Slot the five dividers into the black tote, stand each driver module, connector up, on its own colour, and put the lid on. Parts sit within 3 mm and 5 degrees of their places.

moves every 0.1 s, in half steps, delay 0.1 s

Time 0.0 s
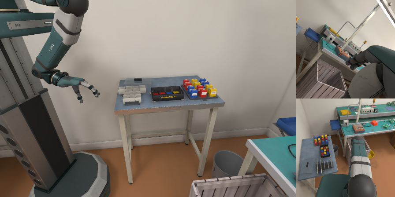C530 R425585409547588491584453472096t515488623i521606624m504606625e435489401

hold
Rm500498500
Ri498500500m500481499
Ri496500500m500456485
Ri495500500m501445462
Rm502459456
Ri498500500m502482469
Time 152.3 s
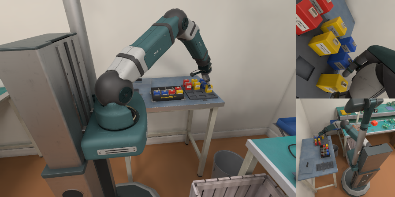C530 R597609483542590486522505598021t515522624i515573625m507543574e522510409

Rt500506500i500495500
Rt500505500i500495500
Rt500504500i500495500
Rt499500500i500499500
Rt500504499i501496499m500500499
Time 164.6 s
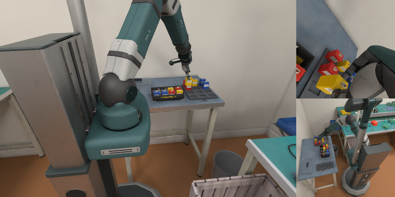C530 R560592479532594490517505598013t516527624i515565625m506544565e504484400

R500500503500500500500
R498500501
R500500500
B499500500
B492500500
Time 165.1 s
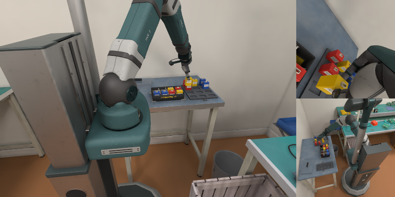C530 R560593480532594490517505598013t516527624i515565625m506544565e503484400

B478500500
B463500500
B451500500
B444500500
B443500500
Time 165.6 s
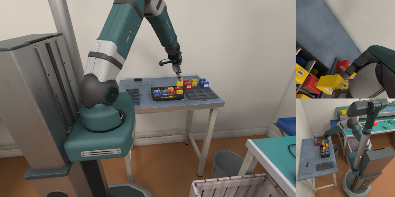C530 R537593478532594490517505598013t516527624i515565625m506544565e483485398

B447500500
B455500500
B468500500
B484500500
hold
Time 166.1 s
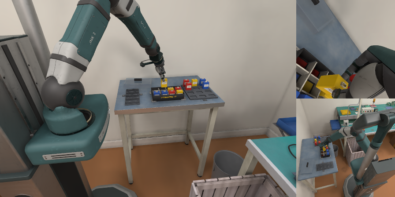C530 R519592477532594490517505598013t516527624i515565625m506544565e463484397

hold
hold
hold
R498518497
R496540495498500501500
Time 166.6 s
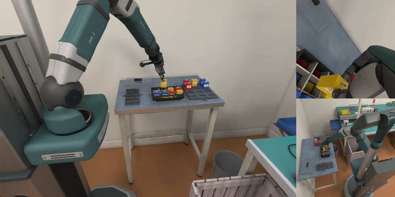C530 R520594477532594490517505598013t516527624i515565625m506544565e463485397

R496552498
R498552501
R500546503
R500538503
R498528501
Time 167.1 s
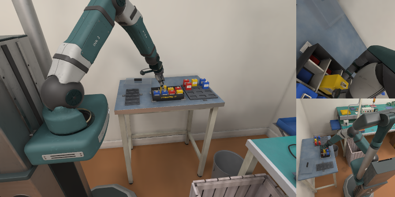C530 R519607477531594489517506598013t516527624i515565625m506544565e467491403

R498518501
hold
hold
hold
hold
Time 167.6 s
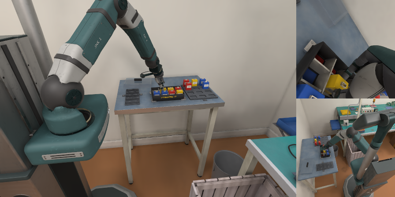C530 R519609477531594489517506598013t516527624i515565625m506544565e467492404

Rt500503499i501497499
Rt501500500i500499500
Rt500498500i500502500
Rt500497500i500503500
Ri500502500
Rt500499500i500502500
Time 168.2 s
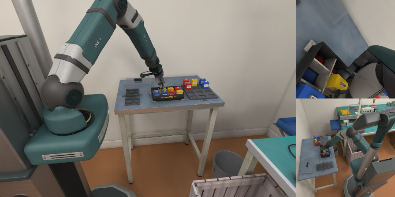C530 R519609477531594489517505598016t516524624i515567625m506544565e467492404

hold
hold
R500496500495500504500
R497492502484498509500
R497486502478498514500t500501500m500500503
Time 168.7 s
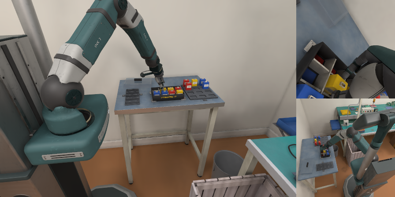C530 R519608477528595485516511598018t516524624i515569625m506544565e467493404

R500480503476500515500m500500506
R502484499482502513500t499501500m500500503
R502494493m500500502
R500502490m500500502
R500504490
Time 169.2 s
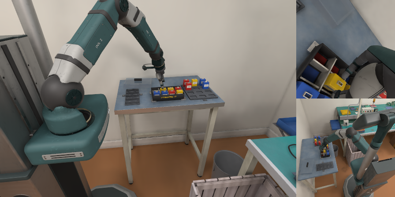C530 R518606476520594473515524596017t515525624i515569626m506543571e468494405

R501500494502500499500m500500502
R499494498505500496500m500500502
R516486508506500495500t500496500i500505500m500500502
R548474521507502492500m500500502
R576476535508504491500i500503500
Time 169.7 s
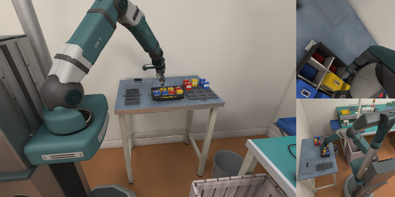C530 R523603478524594477516520597021t515522624i515573626m507543573e469493404

R591486542510504490500
R595496544510502487500
R597498543510502487500
R597498543510502487500
R597498543512502486500
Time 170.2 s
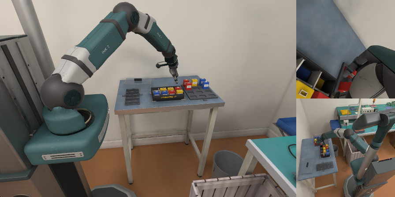C530 R551601491533593485521509597022t515521624i515573626m507543574e479507409

R575500534509500488500
R538500517505500494500
hold
hold
hold
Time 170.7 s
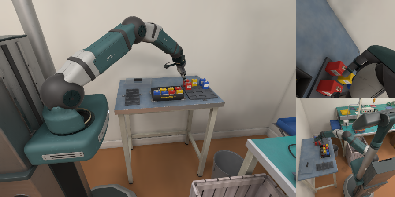C530 R558601494537592487521505598022t515521624i515573626m507543574e483515411

B504500500
B515500500
B530500501
B544500501
B553500501
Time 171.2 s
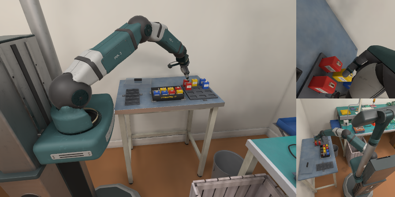C530 R569600495537592488521505598022t515521624i515573626m507543574e494514411

B556500502
B553500502
B545500502
B532500501
B516500500
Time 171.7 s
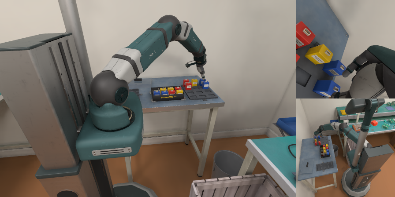C530 R594601498537592488521505598022t515521624i515573626m507543574e519514414

hold
hold
hold
hold
R508522497
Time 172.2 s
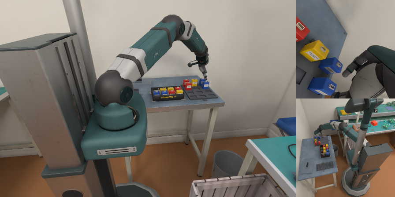C530 R595601498537592488521505598022t515521624i515573626m507543574e520514414

R511540494500502500500
R509544496
R503534498
R500518500
hold
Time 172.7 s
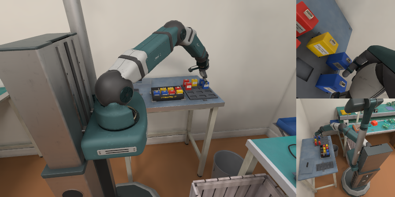C530 R597610497537592487522505598022t515521624i515573626m507543574e522520415

hold
Rt500506500i500495500
hold
Ri500494500
Rt500504500i500494500
Rt500504500i500494500
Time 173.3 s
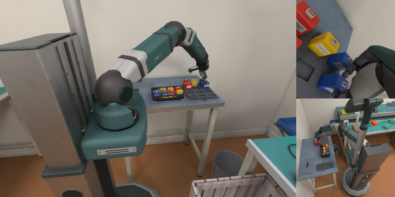C530 R597610497537592487522505598014t515526624i515568626m507543574e522520415

Rt500501500i500498500
Rt501504499i501495498m500500499
Rt501506498i501493498m500500497
R502498499t501508498i501492498
R502488499t500508498m500500497
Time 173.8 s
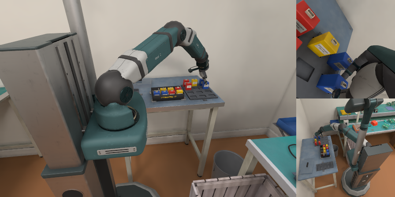C530 R597610497537592487522505598012t516527624i515566625m507543572e522520415

R500470500m500500497
R499446498m500500497
R495428496
R478432484t500507499m500500497
R454450469500498500500
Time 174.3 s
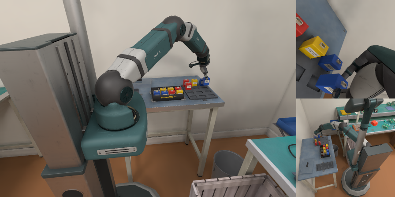C530 R595596496537592488522504598012t515528624i515566626m507543567e519510412

R434474455500496500500
R423490448500496500500m500501498
R418498444498496501500
R423500448498496501500
R452502466
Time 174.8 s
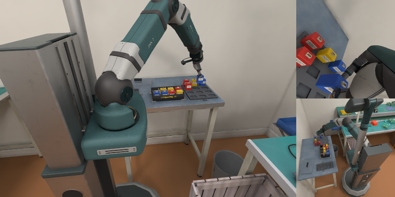C530 R575592482538592490518504598012t515528624i515566626m507544564e508491403

R483502488
R499502498498500501500
hold
hold
B493500500
